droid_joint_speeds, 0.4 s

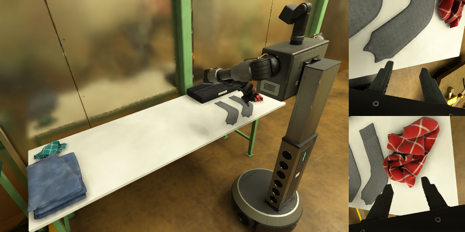R joints 81 71 -112 99 -40 9 -61, 465 -429 151, 19 41 -89, 0 -91 -41, 52. L joints 70 8 -112 116 -39 -39 -14, 329 -76 127, 10 -53 -84, -23 -84 50, 49. Torso joints 875. Base. Camera -567 1183 964, 72 -43 -54, -55 -83 -7

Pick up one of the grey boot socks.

[0.00, -0.52, -0.02, 0.06, 0.04, -0.69, 0.45, 0.56, 0.05, -0.17, -0.12, -0.09, -0.19, -0.12, -0.08, 0.56, 0.002, 0.000, 0.000, 0.000]
